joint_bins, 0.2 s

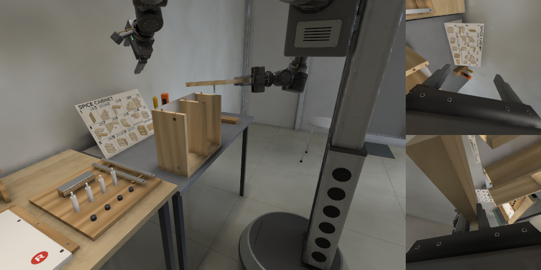R joints 13 19 -99 130 68 -17 -93, 338 27 1109, 82 57 -1, -11 14 -98, 16. L joints 95 69 -99 114 -32 -17 12, 619 348 1230, 75 -34 -57, 52 -24 82, 100. Torso joints 921. Base. Camera 18 953 1279, 43 -81 -40, -89 -46 -3

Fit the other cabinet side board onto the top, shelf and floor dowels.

140 120 138 114 128 116 115 0 128 128 128 127 128 128 128 231 128 128 128 128
